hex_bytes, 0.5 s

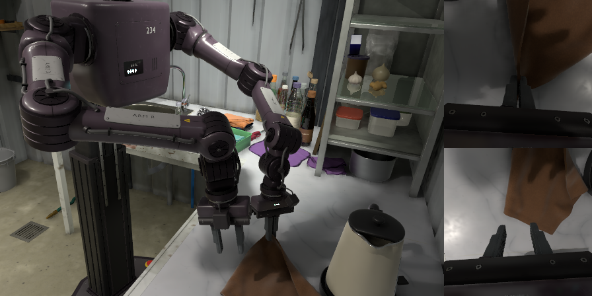R 44 530 616, 18 98 -7, 96 -19 -19, 38. L 167 621 775, 5 99 -15, -94 -1 -35, 3. Camera 676, 2 42 91, 100 -5 0

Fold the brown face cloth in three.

9628DA83384381A6FEA6F57D7176CB8127778DAFFB
